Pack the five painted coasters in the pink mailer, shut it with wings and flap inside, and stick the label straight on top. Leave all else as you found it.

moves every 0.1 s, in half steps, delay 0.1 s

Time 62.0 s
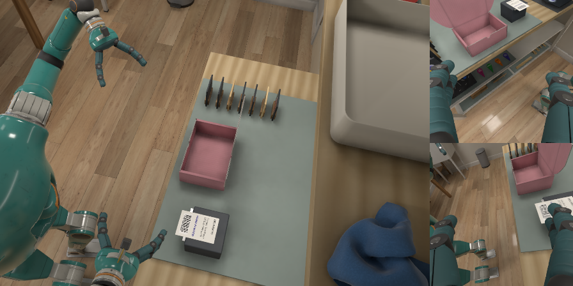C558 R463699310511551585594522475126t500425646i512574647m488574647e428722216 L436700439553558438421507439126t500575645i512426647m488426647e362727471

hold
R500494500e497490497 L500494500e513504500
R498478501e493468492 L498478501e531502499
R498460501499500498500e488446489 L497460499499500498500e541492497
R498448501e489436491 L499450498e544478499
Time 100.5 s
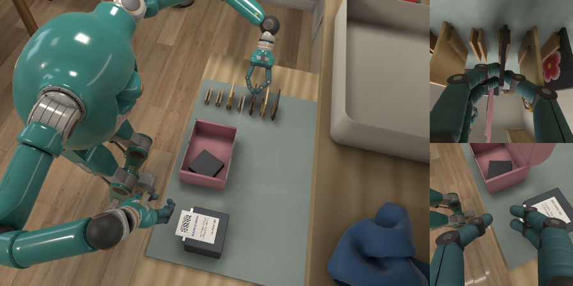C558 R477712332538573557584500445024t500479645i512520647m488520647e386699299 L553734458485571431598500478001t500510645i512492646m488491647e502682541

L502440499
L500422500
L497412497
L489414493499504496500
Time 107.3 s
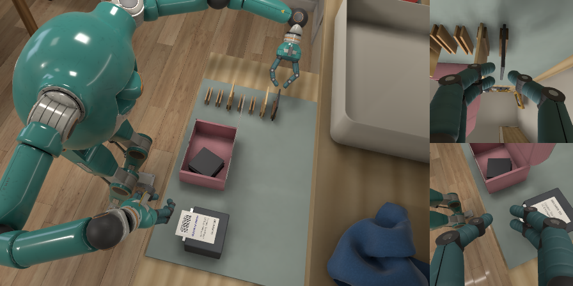C558 R476712332538573557584500445024t500479645i512520647m488520647e386699299 L575727460484570431597500478018t500518645i512483646m488483646e513683520

L500508494
L497518484
L495528477
L495530477
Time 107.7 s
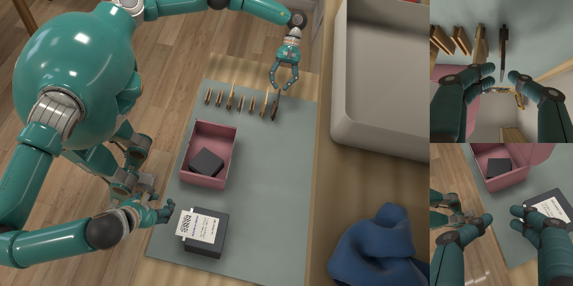C558 R476712332538573557584500445024t500479645i512520647m488520647e386699299 L575731456484571431597500478018t500518645i512483646m488483646e513684519

L493528479
L494524481t500497500i500503500m500504500
L496512489i500504500m500505500
L498504494t500496501i500504501
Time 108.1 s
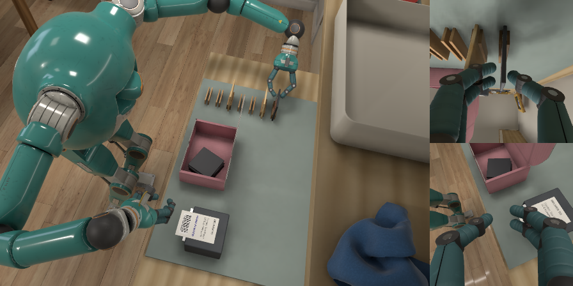C558 R477712332538573557584500445024t500479645i512520647m488520647e386699299 L574735453484571431597500477013t500516645i512487646m488486647e514686519

Lt500496501i500503501m500505500
Lt500496500i500504500m500505500
Lt500495500i500506500m500505500
Lt500495500i500505500m500505500
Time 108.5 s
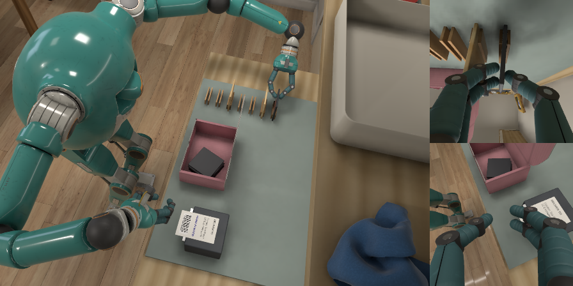C558 R476712332538573557584500445024t500479645i512520647m488520647e386699299 L574735453484571431597500478004t500512646i512491647m488491647e513686519

Lt500500499i500505500m500500499
Lt500496498i500503498m500503498
Lt500492496i500505497m500506497
Lt500488495i500506496m500508497
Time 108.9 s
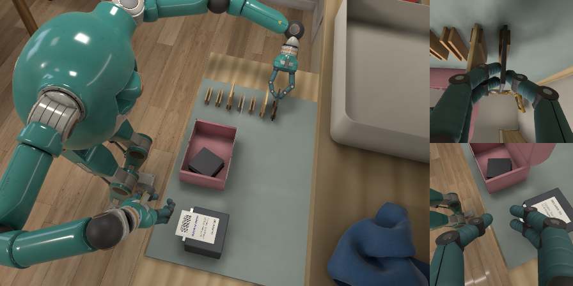C558 R477712332538573557584500445024t500479645i512520647m488520647e386699299 L574735453484571431597500478002t500511645i512492647m488492646e513686519

hold
Lt500490496i500507497
hold
L499496498
L499484498
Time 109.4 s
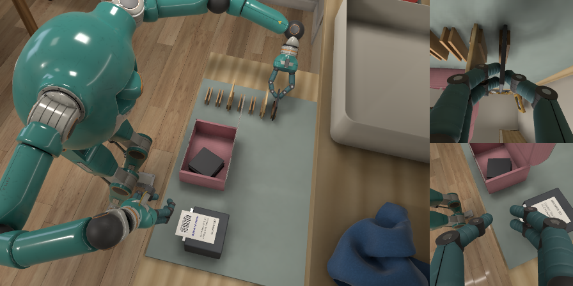C558 R477712332538573557584500445024t500479645i512520647m488520647e386699299 L574735453484571431597500478002t500511645i512492646m488492646e513686519

L500466500
L501440502
L500420500
L497412499499500498500
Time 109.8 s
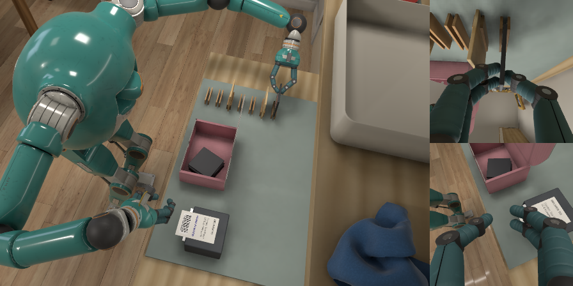C558 R476712332538573557584500445024t500479645i512520647m488520647e386699299 L574721453484571431597500478001t500510645i512492646m488492646e513681520

L489416499499502496500
L459438496499508490500
L426462492498514482500
L402482489498518473500e451470585
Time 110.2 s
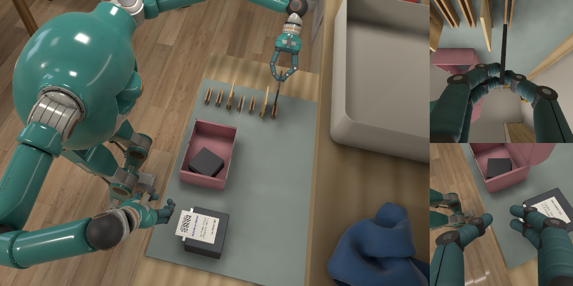C558 R477712332537573557584500445024t500479645i512520647m488520647e386699299 L565710452486572432596492472001t500510645i512492646m488492646e509673529

L393492486497522471500
L384498484497524470500
L379500484496524468500
L377498482498524467500
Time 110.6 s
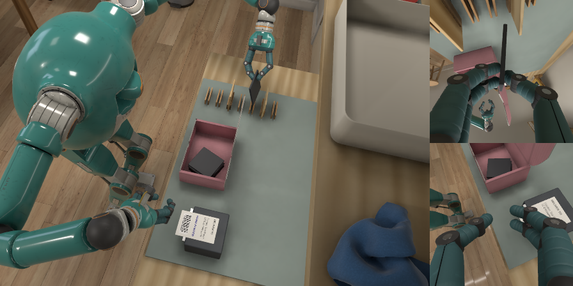C558 R477712332537573557584500445024t500479645i512520647m488520647e386699299 L542709449493573432586469458001t500510645i512492646m488492646e497668545

L380498479498526467500
L393500467499526469500
L410502453497524470500
L431506434497524470500
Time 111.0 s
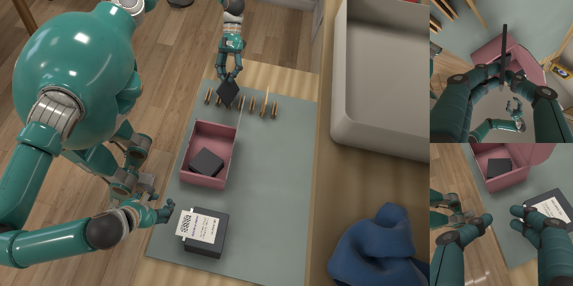C558 R476712332538573557584500445024t500479645i512520647m488520647e386699299 L519709443500573432567450445001t500510645i512492646m488492646e490665551

L451510417499524469500e545500456
L467514401499524469500
L477516394499524469500
L482516390499524469500
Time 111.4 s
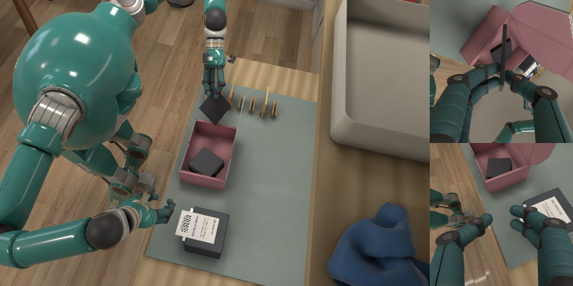C558 R476712332538573557584500445024t500479645i512520647m488520647e386699299 L511712423504572431543436436001t500510645i512492646m488492646e502667538

L486516389499522469500
L488514395497520470500e551514398
L487514406497518471500e539510406
L490510430498514480500
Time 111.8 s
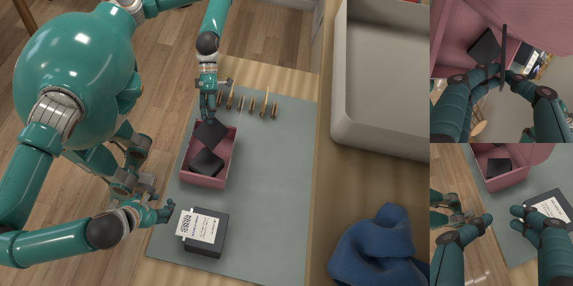C558 R477712332537573557584500445024t500479645i512520647m488520647e386699299 L507715398509569428516428433001t500510645i512492646m488492646e514670516

L493508452500510485500
L498502475
hold
hold
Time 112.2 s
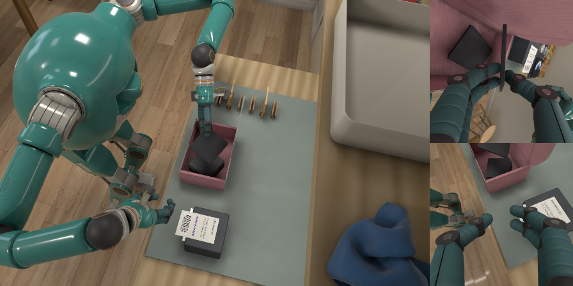C558 R476712332538573557584500445024t500479645i512520647m488520647e386699299 L507716393510568428510427432001t500510645i512492646m488492646e516672508

hold
L501516496
L499534492
L500554487
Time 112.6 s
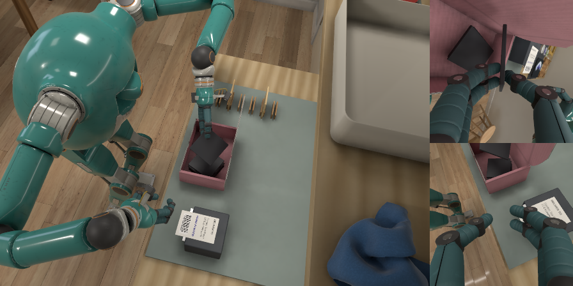C558 R476712332538573557584500445024t500479645i512520647m488520647e386699299 L507720392511569428511427432001t500510645i512492646m488492646e517674507

L502562487e505540482
L501554491
L500538500504500499500t500493497i500505498m500505498
L498526507511500501500t500498499i500502499m500502499
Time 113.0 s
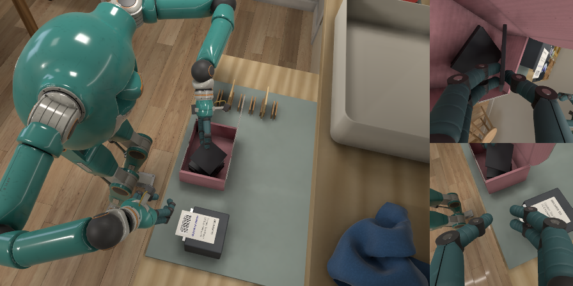C558 R477712332538573557584500445024t500479645i512520647m488520647e386699299 L508731391511569429510428432002t500510645i512492646m488492646e517681505

L499520511515500501500t500501500i500499500m500499500
L499514509518500503500t500502500i500498500m500498500
L501510508524500503500t500503500i500497500m500497500
L499516509531500505500t500504500i500496500m500496500
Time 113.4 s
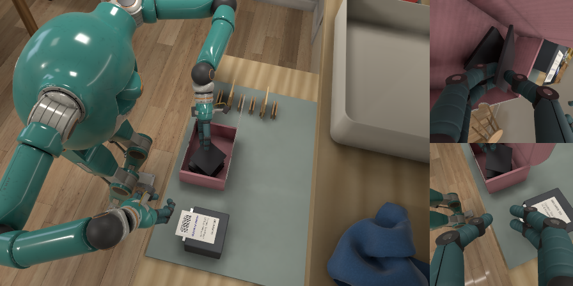C558 R477712332538573557584500445024t500479645i512520647m488520647e386699299 L507735393509580441512440421008t500513645i512489647m488489647e518678501

L499524509533500506500t500511500i500489500m500489500
L501530508533500504500t500509500e501478451
L501530508528500504500t500506500i500493500m500493500e500484454
L499522511520500502500
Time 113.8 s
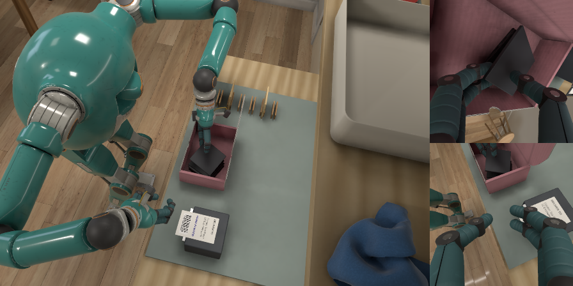C558 R477712332538573557584500445024t500479645i512520647m488520647e386699299 L507740395506591459513458410026t500522645i512479647m488479647e518673491

L498514513513500502500
L499498515
L498480513
L499448509502500499500
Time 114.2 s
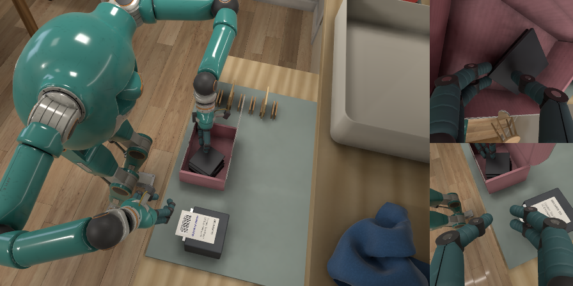C558 R477712332538573557584500445024t500479645i512520647m488520647e386699299 L506740398505593464514464408027t500523646i512478647m488478647e518672491

L501422502
L501412497
L501416497
L500432500e491460505
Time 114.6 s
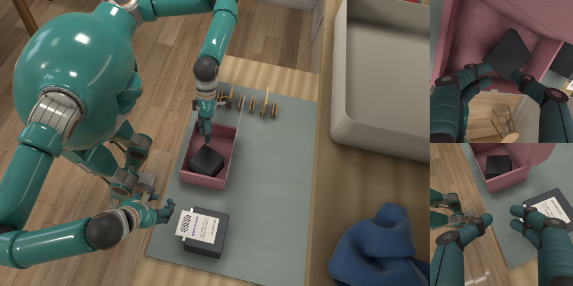C558 R476712332538573557584500445024t500479645i512520647m488520647e386699299 L506723398505593465513464408027t500523646i512478647m488478647e517663492

L500452500
L500476500
hold
hold
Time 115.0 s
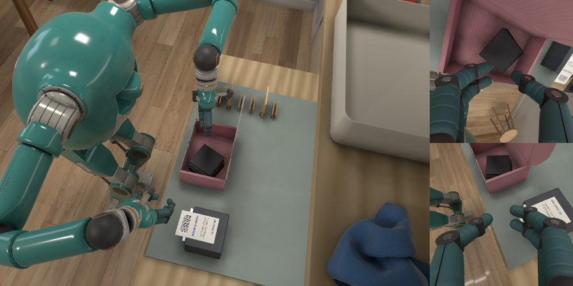C558 R477712332538573557584500445024t500479645i512520647m488520647e386699299 L506717399505593465513464407027t500523646i512478647m488478647e516659493

hold
B497498500
B490493501
B480485501
B470477502
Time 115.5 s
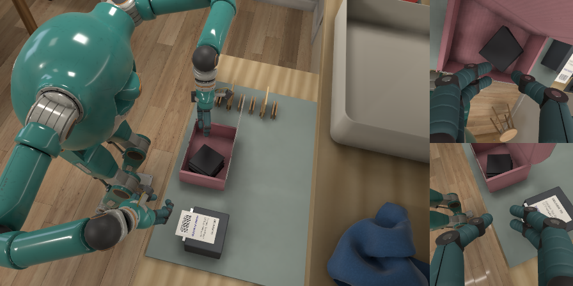C558 R471712330537573557584500446024t500479645i512520647m488520647e381699297 L501717396505593465514464408027t500523646i512478647m488478647e511659491

B463471502
B459469503
B459469503
B462471502
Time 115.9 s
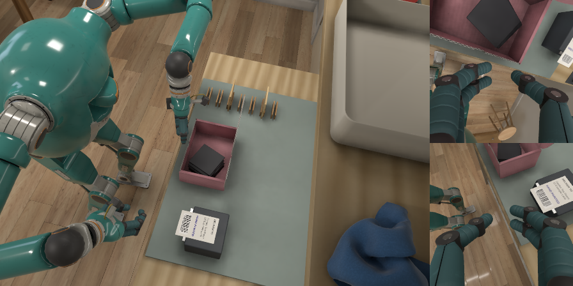C558 R451712321537573557584500446024t500479645i512520647m488520647e363699288 L480717388506593465514464408027t500523646i512478647m488478647e491659483

B467475502
B475481502
B485489501
hold
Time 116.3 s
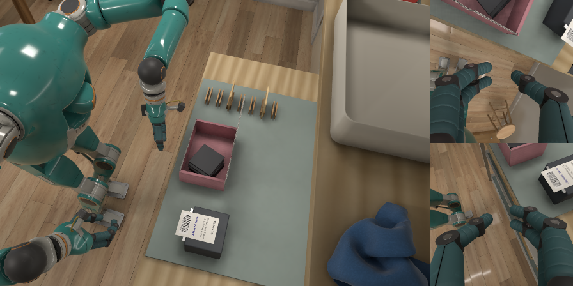C558 R440712316537573558584499446024t500479645i512520647m488520647e351699282 L469716383506593465514465408027t500523646i512478647m488478647e478659478

hold
hold
hold
hold
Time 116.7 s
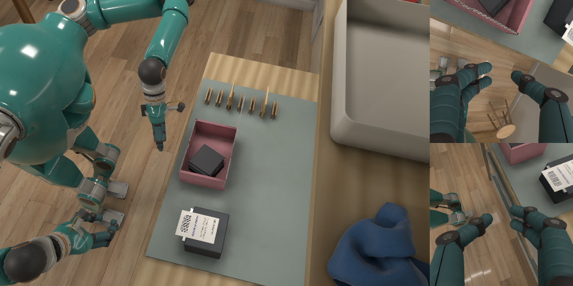C558 R442712317537573557584500447024t500479645i512520647m488520647e351699282 L470717384506593465515464408027t500523646i512478647m488478647e478659478

hold
hold
L536496581502492508500
L569490659507484515500
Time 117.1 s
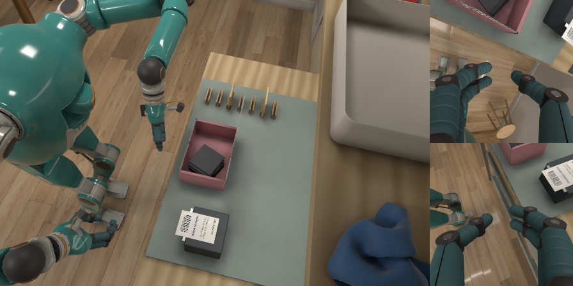C558 R441712316537573558584500446024t500479645i512520647m488520647e351699282 L473716389505594466517466408027t500523646i512478647m488478647e478659484

L580486680503484516500
L574484653499488517500e453506630
L571478612492492521500
L567474578483494524500
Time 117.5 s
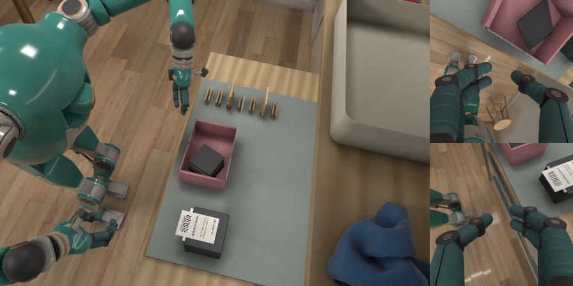C558 R441712317537573557584500446024t500479645i512520647m488520647e351699282 L489713422495593465530468410027t500523646i512478647m488478647e469662513

L565474553471494528500
L566474536464490532500
L566474517456488535500
L568474504450484535500
